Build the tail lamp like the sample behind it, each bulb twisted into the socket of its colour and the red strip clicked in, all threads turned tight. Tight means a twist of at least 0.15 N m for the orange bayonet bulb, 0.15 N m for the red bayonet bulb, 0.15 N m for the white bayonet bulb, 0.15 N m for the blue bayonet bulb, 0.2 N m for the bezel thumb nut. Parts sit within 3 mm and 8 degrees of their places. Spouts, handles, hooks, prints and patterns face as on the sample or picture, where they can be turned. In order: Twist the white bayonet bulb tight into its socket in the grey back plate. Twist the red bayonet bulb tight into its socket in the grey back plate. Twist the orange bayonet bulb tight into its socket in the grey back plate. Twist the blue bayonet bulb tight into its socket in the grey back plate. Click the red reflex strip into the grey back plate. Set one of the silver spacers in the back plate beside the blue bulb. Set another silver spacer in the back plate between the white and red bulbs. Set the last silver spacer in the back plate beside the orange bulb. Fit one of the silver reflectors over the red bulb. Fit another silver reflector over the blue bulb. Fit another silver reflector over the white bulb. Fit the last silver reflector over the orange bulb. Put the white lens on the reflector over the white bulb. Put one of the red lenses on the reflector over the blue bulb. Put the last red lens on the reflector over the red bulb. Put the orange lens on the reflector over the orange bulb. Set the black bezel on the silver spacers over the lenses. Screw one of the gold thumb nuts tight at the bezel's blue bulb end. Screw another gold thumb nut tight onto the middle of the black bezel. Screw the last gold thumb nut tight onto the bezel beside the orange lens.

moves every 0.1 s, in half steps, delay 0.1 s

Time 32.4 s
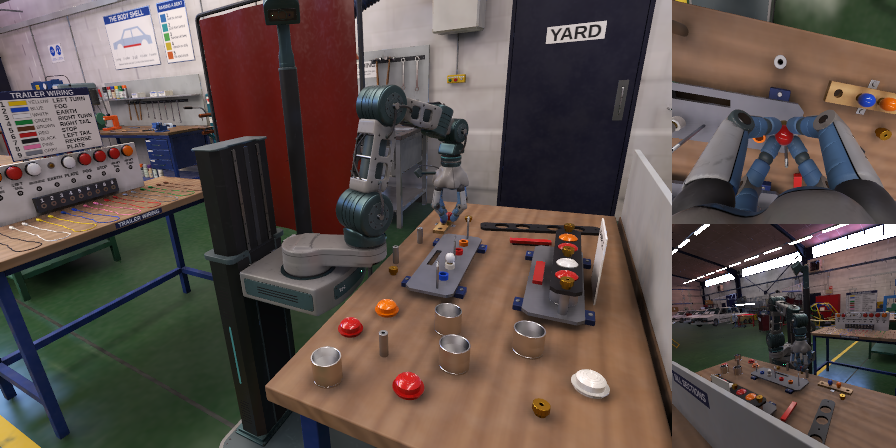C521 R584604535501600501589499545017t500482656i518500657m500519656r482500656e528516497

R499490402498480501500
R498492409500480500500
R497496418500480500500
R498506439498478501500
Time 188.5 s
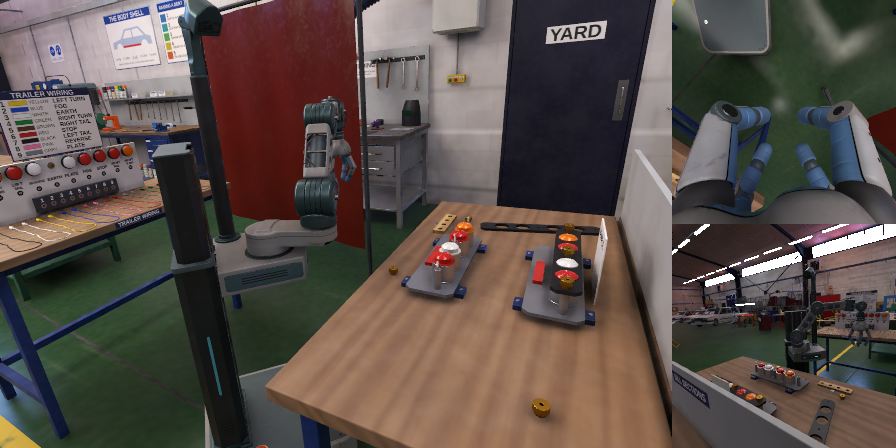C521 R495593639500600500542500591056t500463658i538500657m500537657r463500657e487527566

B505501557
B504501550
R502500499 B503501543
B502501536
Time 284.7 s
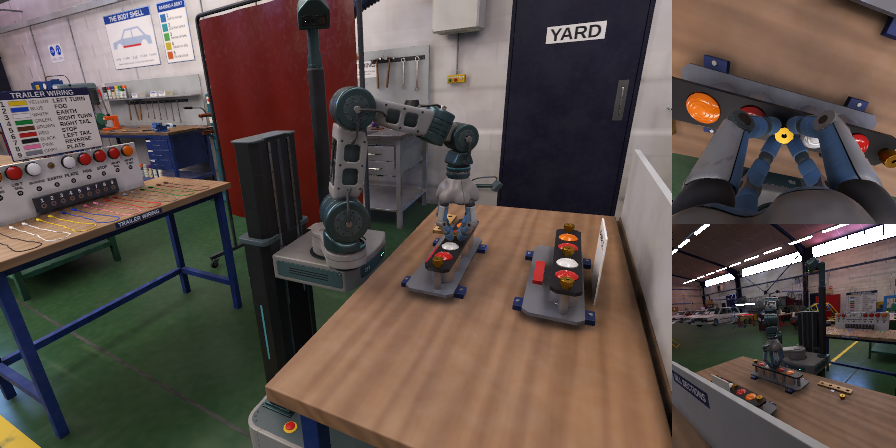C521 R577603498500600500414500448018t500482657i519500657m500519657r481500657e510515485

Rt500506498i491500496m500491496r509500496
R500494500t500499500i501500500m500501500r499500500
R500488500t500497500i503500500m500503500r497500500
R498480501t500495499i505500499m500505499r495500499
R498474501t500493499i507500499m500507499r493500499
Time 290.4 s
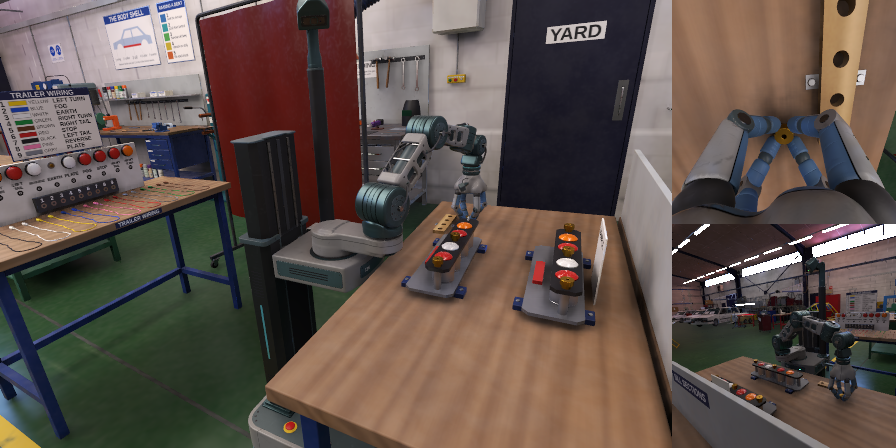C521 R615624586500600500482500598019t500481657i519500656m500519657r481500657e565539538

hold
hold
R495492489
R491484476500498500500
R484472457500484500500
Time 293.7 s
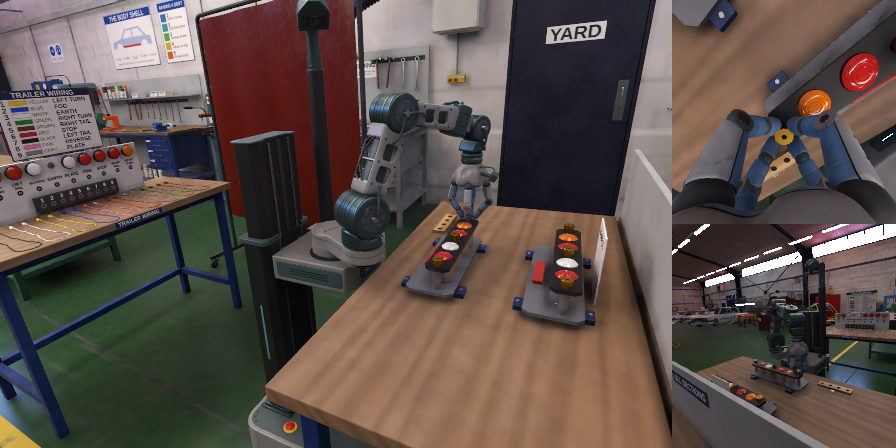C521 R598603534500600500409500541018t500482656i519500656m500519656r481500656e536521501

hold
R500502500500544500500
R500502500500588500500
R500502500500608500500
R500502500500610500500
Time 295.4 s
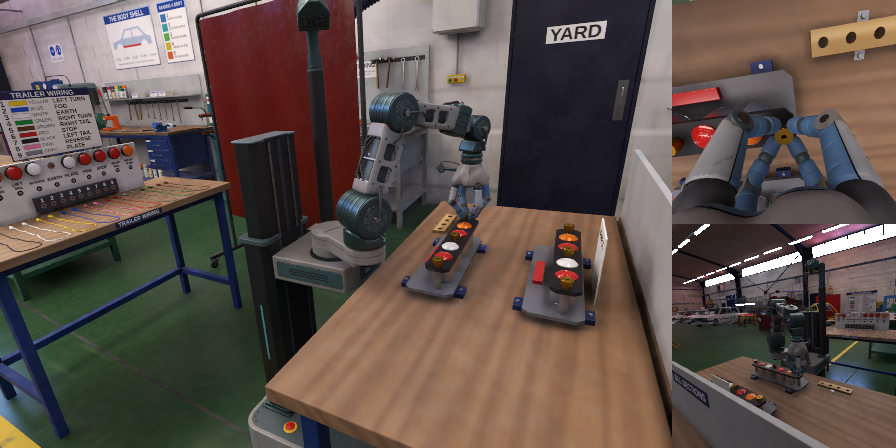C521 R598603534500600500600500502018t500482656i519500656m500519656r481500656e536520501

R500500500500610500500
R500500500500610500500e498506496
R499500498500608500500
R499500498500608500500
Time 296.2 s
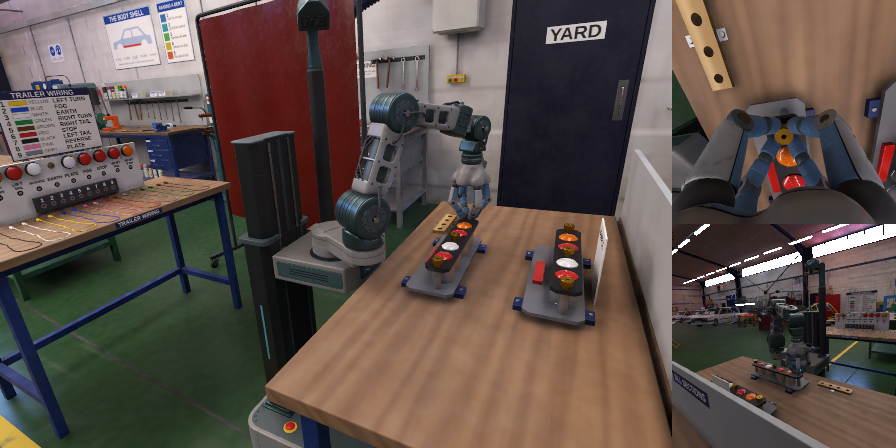C521 R598603534500600500500500400018t500481656i519500656m500519656r481500656e536521501

R499500498500610500500t500503499i495500498m500495498r505500498
R500500500500602500500t500499500i501500500m500501500r499500500
R500500500500566500500t500497500i503500500m500503500r497500500
Rt500495500i505500500m500505500r495500500
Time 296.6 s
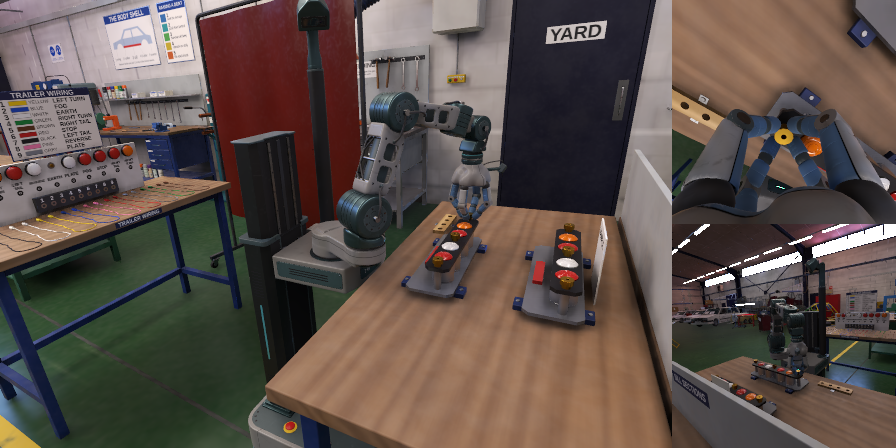C521 R598603534500600500430500428021t500480657i520500656m500520657r480500657e536520501

Rt500494500i507500500m500506500r494500500
Ri505500501
Rt500495501i505500501m500505501r495500501
R498498501
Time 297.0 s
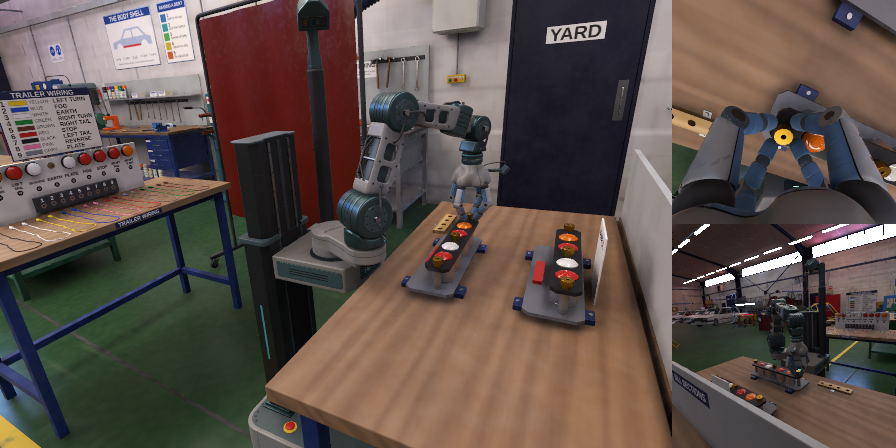C521 R598603534500600500423500437032t500474657i526500657m500525657r474500657e536520500

R498498501500492500500r498500500
R500498500500454500500r499500500
R500498500500412500500
R500498500500390500500e499506498
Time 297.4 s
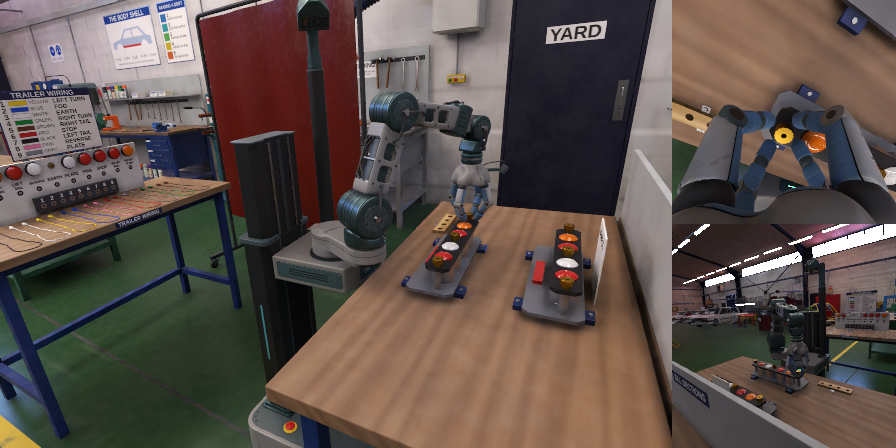C521 R598603534500600500432500427038t500471658i528500657m500528657r471500657e536520500

R500498500500386500500
R499498498500386500500
R502500499500386500500
R500500500500386500500
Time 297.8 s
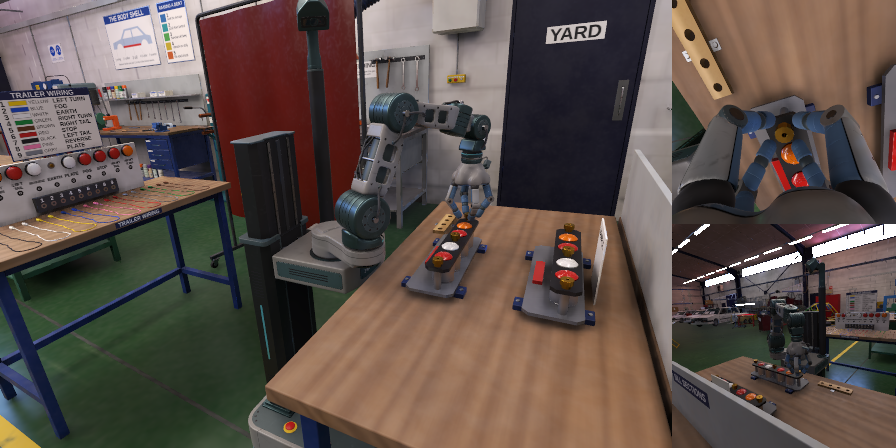C521 R598602534500600500507500400038t500471658i528500657m500528658r471500657e536521500

R500500500500386500500
R500500500500386500500
R500500500500386500500
R500500500500386500500
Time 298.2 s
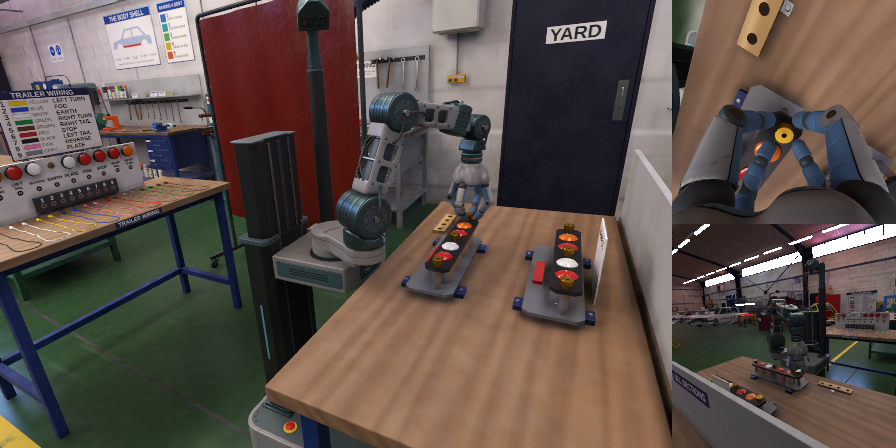C521 R598602534500600500578500438038t500471658i528500657m500528658r471500657e536520501

R500500500500384500500
R500500500500384500500
R500500500500386500500
R500500500500386500500
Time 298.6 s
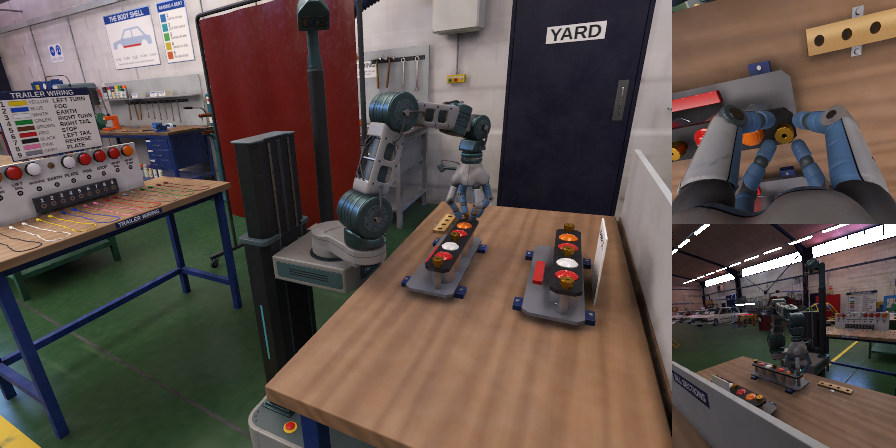C521 R598602534500600500598500517038t500471658i528500657m500528658r471500657e536520501

R500500500500386500500
R500500500500386500500
R500500500500386500500
R500500500500386500500
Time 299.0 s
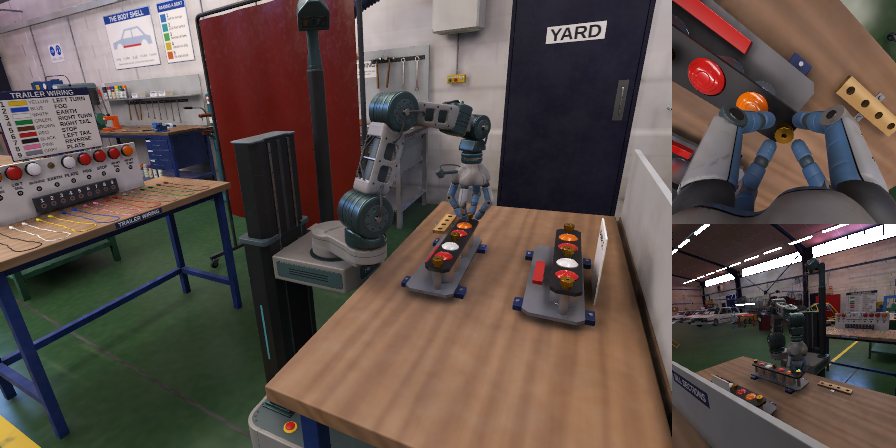C521 R598602534500600500553500585038t500471658i528500657m500528658r471500657e536520500

R500500500500386500500e499506498
R500500500500386500500
R499500498499386498500
R500500500499386498500
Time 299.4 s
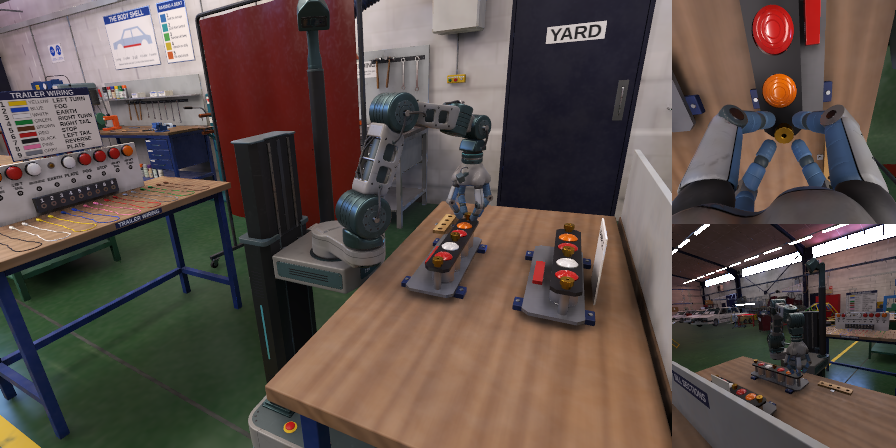C521 R598602534500600500473499596038t500471658i528500657m500528658r471500657e536521500

R498502501500384500500
R500502500500386500500
R500502500500386500500t500505500i495500500m500495500r505500500
R500502500500386500500
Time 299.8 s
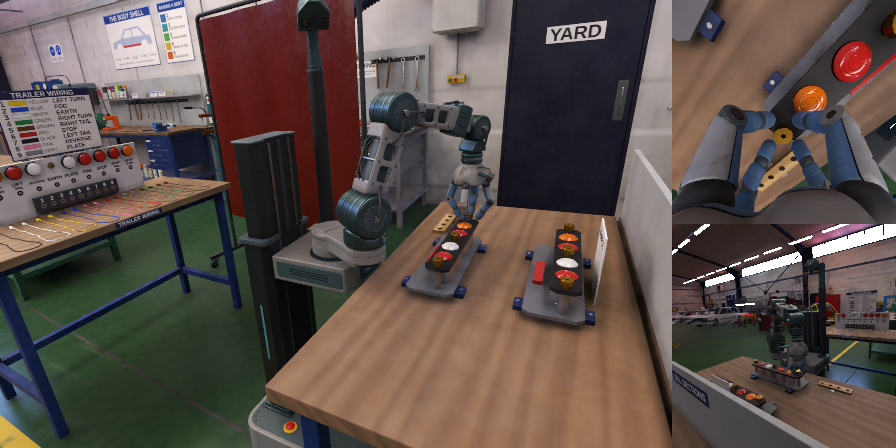C521 R598603534500600500410500544038t500471658i528500657m500528658r471500657e536520500

R500500500500394500500t500505500m500495500r505500500
R500500500500432500500t500505500i495500500m500495500r505500500
R500500500500474500500t500505500i495500500m500495500r505500500
R500500500t500505500i495500500m500495500r505500500
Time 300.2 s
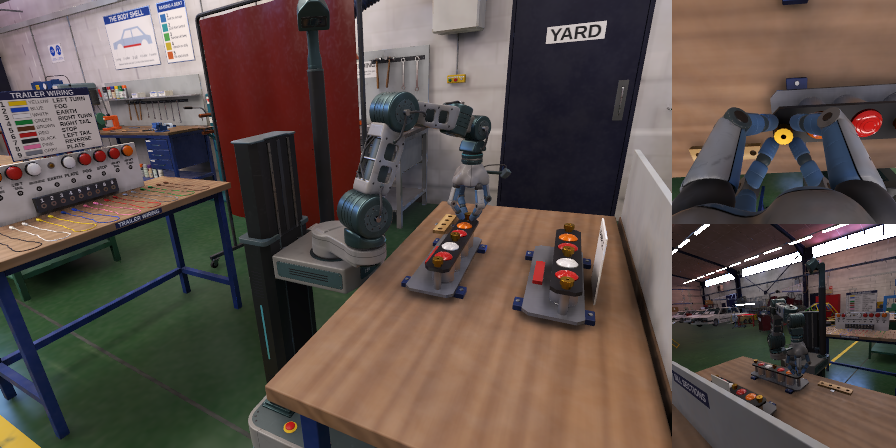C521 R598603534499600500403499476027t500477658i523500657m500523658r477500657e536520501

Rt500500499i495500500m500495500r501500500
R500500500499508498500t500506497i492500496m500492496r508500496
R500500500499546498500t500512494i484500491m500484491r517500491
R500500500500588500500m500484491
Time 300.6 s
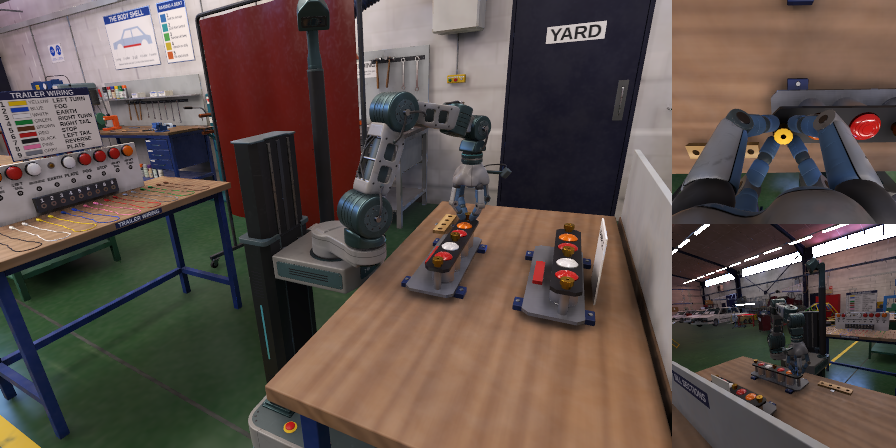C521 R598603534500600500403500476023t500479658i520500658m500520658r479500658e536520501

R500500500500610500500i484500492m500483491r517500491e501504497
R500498500500614500500t500512494i483500491m500482490r519500490
R500498500500616500500t500514493i481500489m500479488r521500488
R500498500500616500500i480500489r522500488
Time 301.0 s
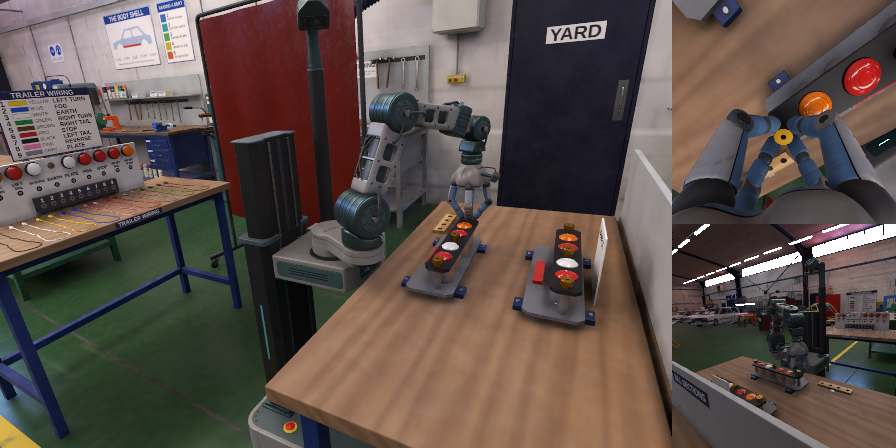C521 R598603534500600500411500546020t500480657i519500657m500519657r480500657e536520501

R500498500500614500500m500479488
R500498500500614500500
R500498500500614500500
R499498498500614500500e498506496
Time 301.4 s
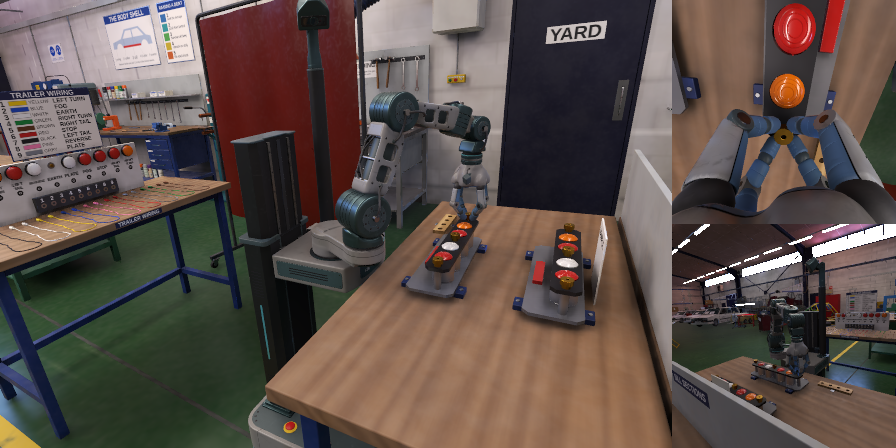C521 R598603534500600500475500597019t500481657i519500657m500519657r480500657e536520501

R499498498500614500500
R499498498500616500500
R499498498500616500500
R499498498500614500500
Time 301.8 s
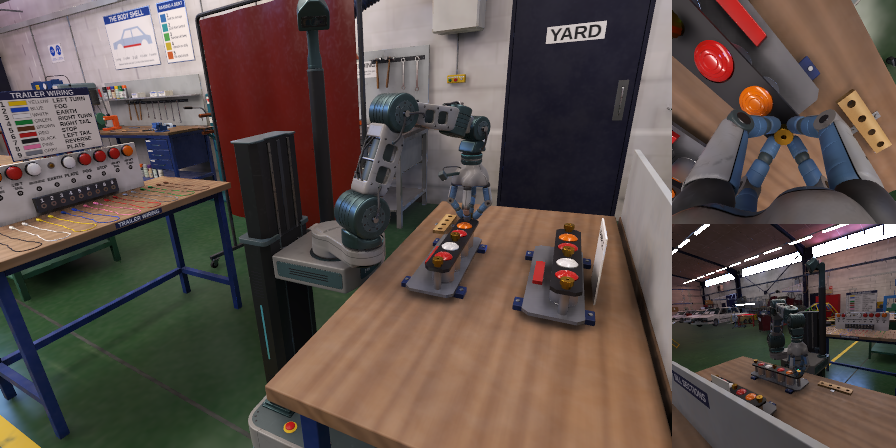C521 R598603534500600500555500584019t500481657i519500657m500519657r480500657e536521501

R499498498500614500500
R499498498500614500500
R499498498500614500500
R499498498500614500500
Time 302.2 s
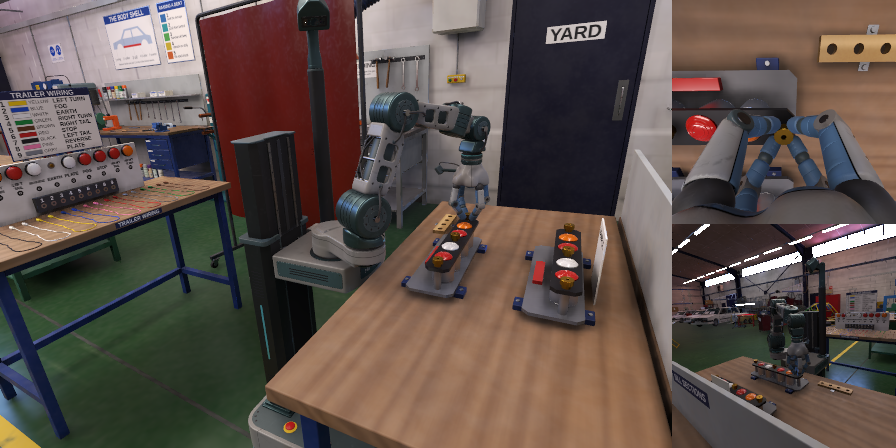C521 R598603534500600500599500516019t500481657i519500657m500519657r481500657e536520501

R499498498500616500500e498504496
R499498498500616500500
R497498499500614500500
R499498498500614500500
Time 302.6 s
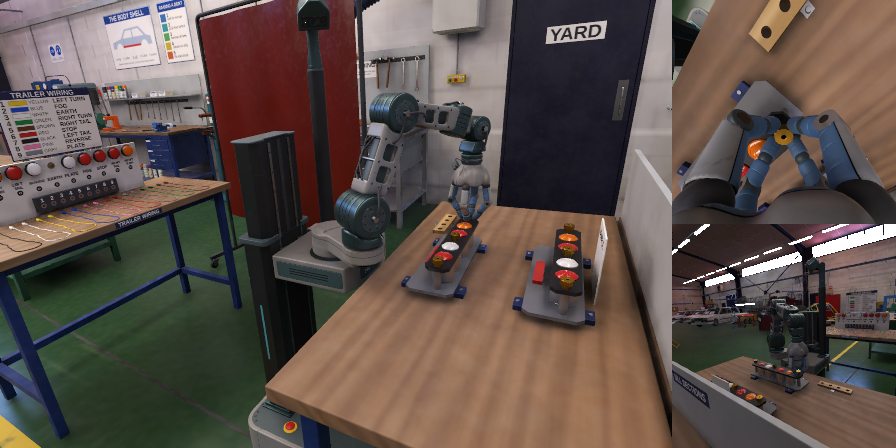C521 R598603534500600500578500437019t500481657i519500657m500519657r481500657e536521501

R499496498500614500500
R498496501500614500500
R498498501500614500500
R498496501499614498500t500510495i484500492m500484491r516500492e497504497
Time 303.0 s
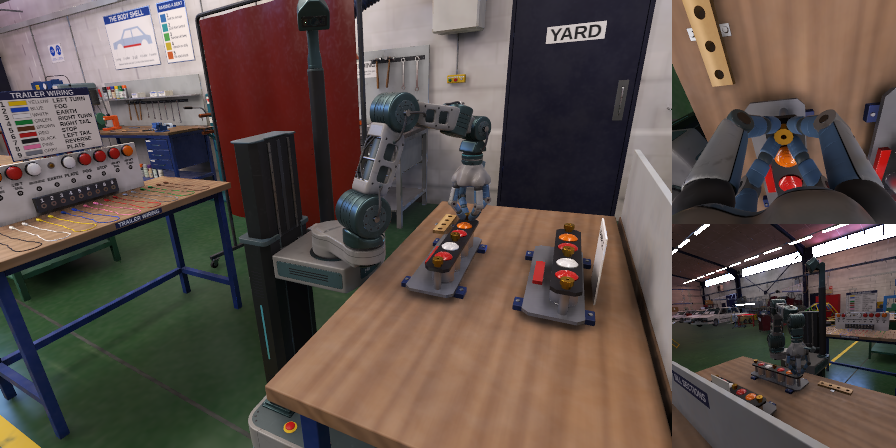C521 R598603534499600500506500400019t500481657i519500657m500519657r481500657e537520501

R500496500499614498500t500503499i495500498m500494498r506500498
R500496500500608500500t500499500i501500500m500501500r499500500
R500498500500568500500t500497500i503500500m500503500r497500500
R500498500500526500500t500495500i505500500m500505500r495500500
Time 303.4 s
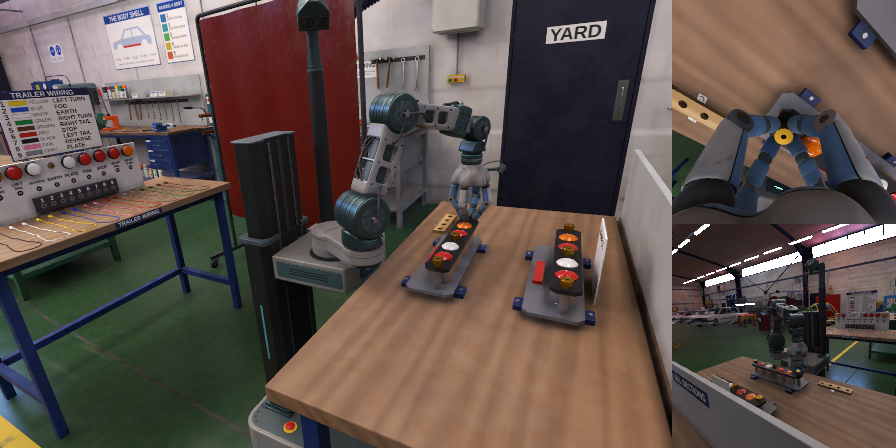C521 R598603534500600500431500428021t500480657i520500657m500520657r480500657e536521501

Rt500493500i507500500m500507500r493500500
Rt500495500r495500500
hold
Rt500498500i503500500m500503500r498500500
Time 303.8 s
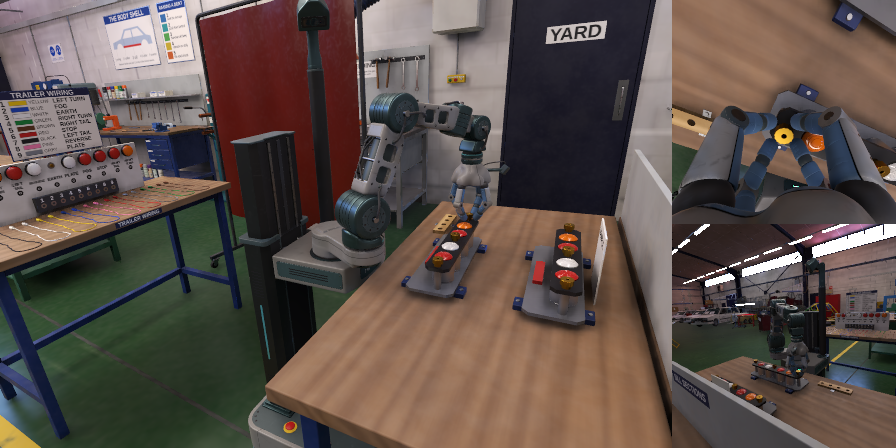C521 R598603534500600500423500436034t500473657i526500657m500526657r474500657e536521501

Rr498500500
R499498498500492500500
R499498498500454500500
R500498500500412500500
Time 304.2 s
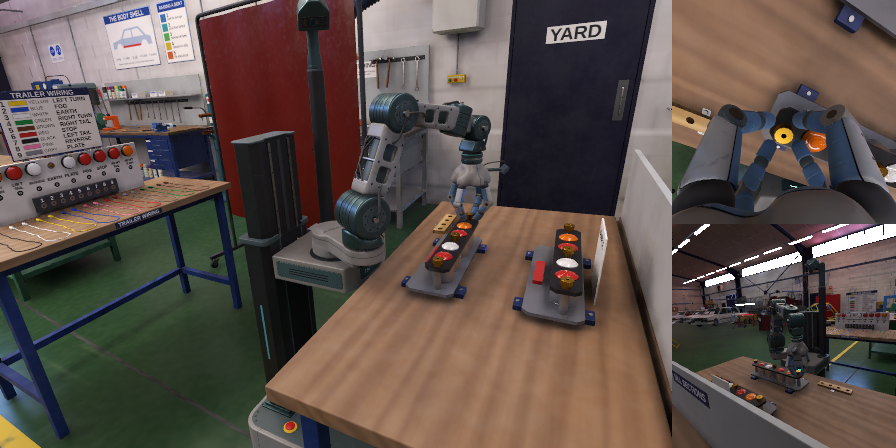C521 R598603534500600500427500432039t500471657i529500657m500529657r471500657e536521501

R500498500500390500500
R500498500500386500500
R498500501500386500500
R500500500500386500500
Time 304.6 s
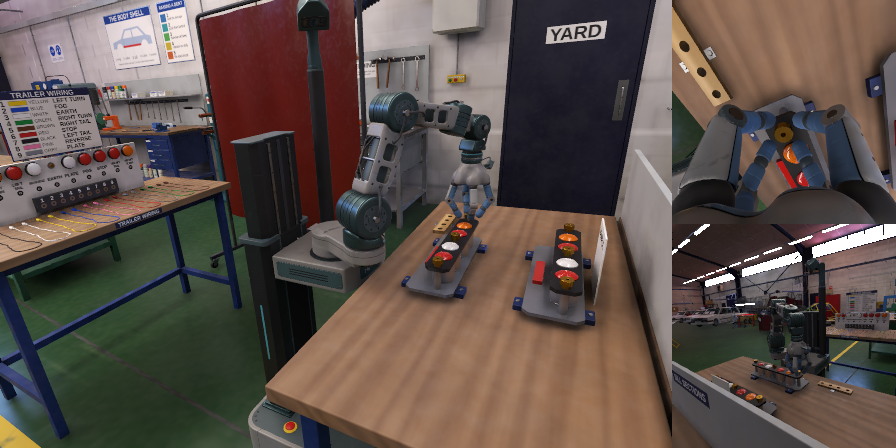C521 R598602534500600500497500400039t500471657i529500657m500529657r471500657e536520501

R500500500500386500500
R500500500500386500500
R500500500500384500500
R500498500500384500500
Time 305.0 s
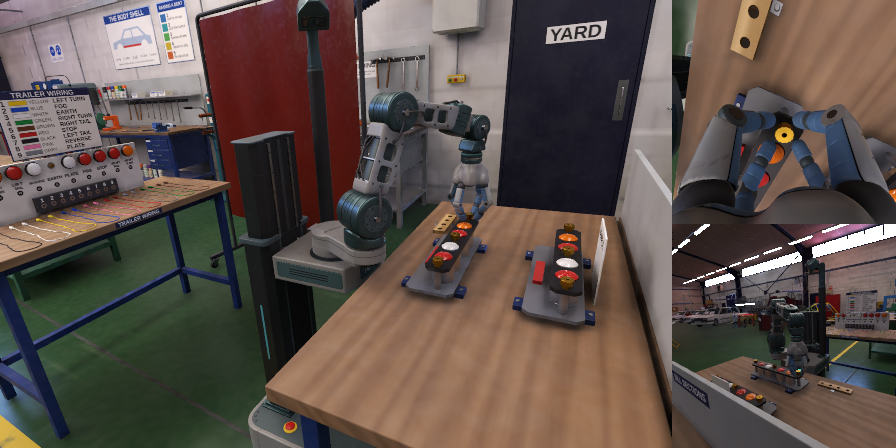C521 R598602534500600500572500431039t500471657i529500657m500529657r471500657e536520501

R500500500500386500500
R500500500500386500500e502506499
R500500500498386501500
R500500500500386500500
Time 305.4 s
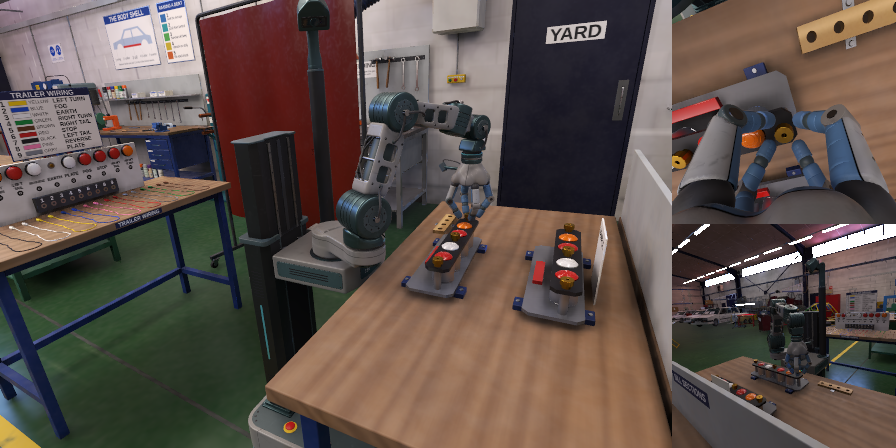C521 R598602534500600500600500507039t500471657i529500657m500529657r471500657e536520500

R501500502500386500500
R500500500500386500500
R499500498500386500500
R500500500500386500500
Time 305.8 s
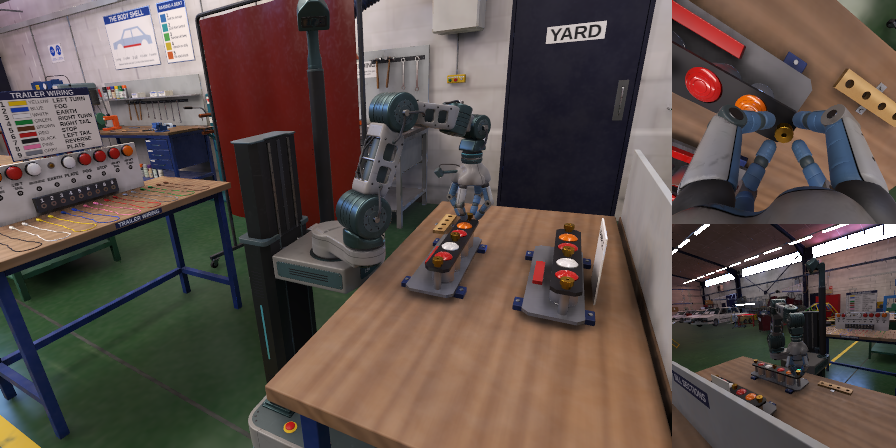C521 R598602534500600500561500579039t500471657i529500657m500529657r471500657e536520500

R500500500500386500500
R500500500500386500500
R500500500499386498500
R500500500499384498500
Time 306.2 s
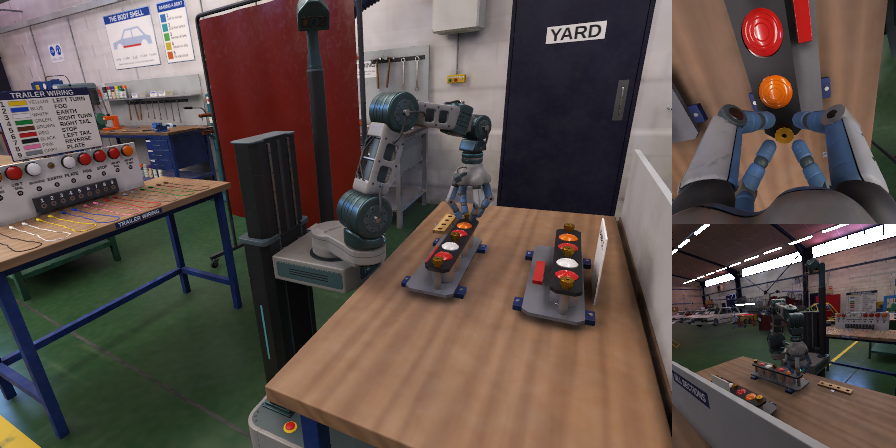C521 R598602534500600500483499599039t500471657i529500657m500529657r471500657e536520500

R498500501500384500500
R500502500500386500500
R500502500500386500500
R500502500500386500500t500504500i496500500m500495500r505500500
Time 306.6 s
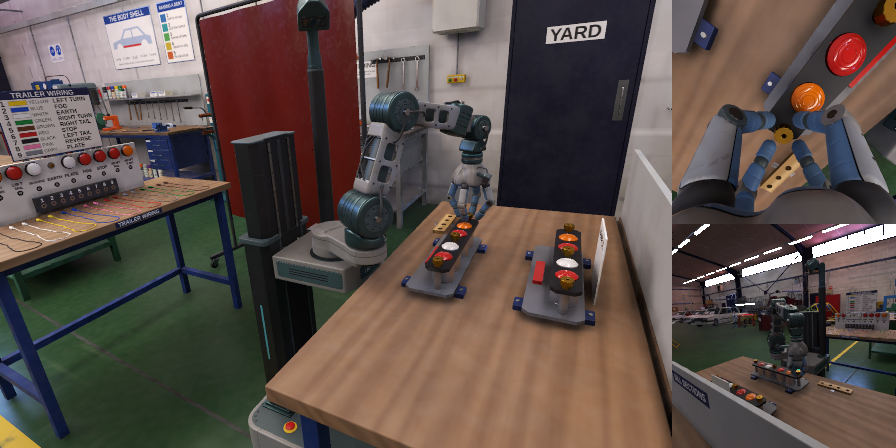C521 R598603534500600500415500553039t500471657i529500657m500529657r471500657e536520500

R500502500500386500500
R500500500499394498500t500504500i496500500m500495500
R500500500499432498500t500504500i496500500m500495500r505500500
R500500500500474500500t500504500i496500500m500495500r505500500
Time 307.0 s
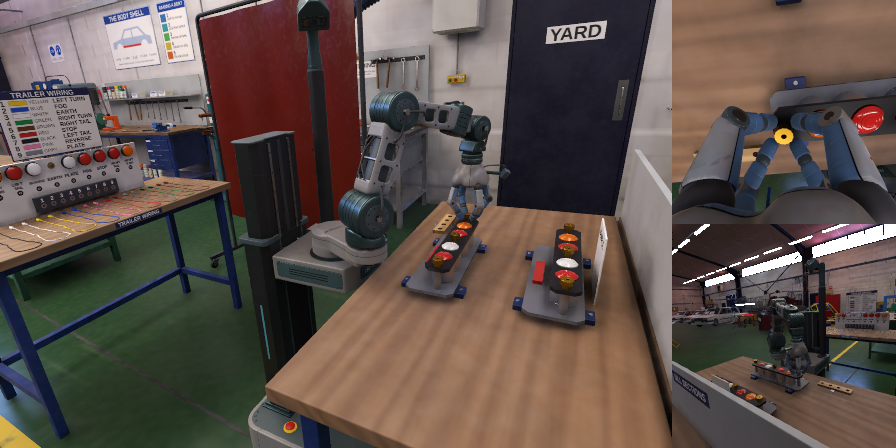C521 R598603534500600500402500478030t500475657i525500657m500524657r476500657e536520501

Rt500504500i496500500m500495500
Rt500504500i496500500m500495500r505500500
R499500498500508500500t500499500i496500500m500500499r499500500e498506496
R500500500500546500500t500502499i497500499m500495498r504500498e498506496
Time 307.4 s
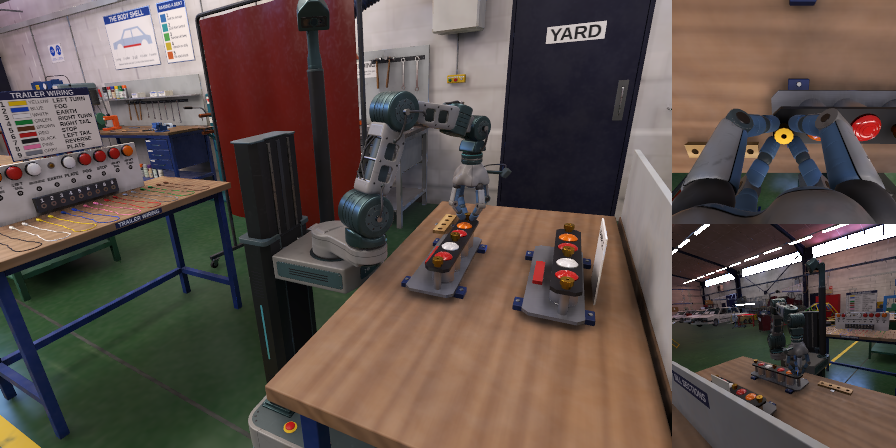C521 R598603534500600500404500474023t500479658i522500658m500521658r479500658e536520501

R500500500500590500500t500508496i489500494m500486493r513500493
R500500500500610500500t500514494i482500490m500479490r522500489
R500500500500614500500t500514493i480500489m500478488r523500488
R500498500500616500500
